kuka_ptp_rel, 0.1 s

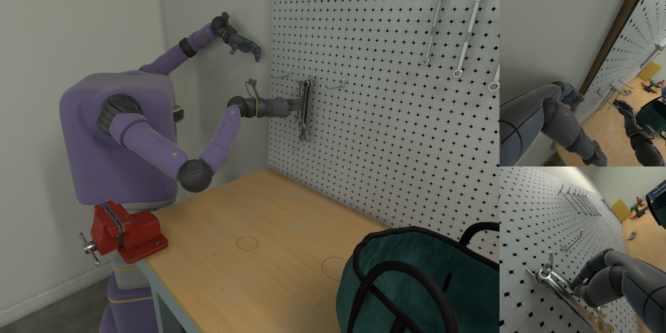R joints 60 43 -45 117 -1 -72 144, 611 -244 350, 87 48 -9, 49 -87 5, 0, tips 17 35 105, 26 44 106, 7 44 106. L joints 123 38 -85 98 -74 53 -86, 483 29 475, -12 -85 -51, -98 1 21, 83, tips 17 11 104, 26 -92 107, 7 -92 107. Torso joints 430. Camera 255 -1246 620, 17 88 -43, 98 -19 0

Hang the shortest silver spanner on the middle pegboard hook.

; hold
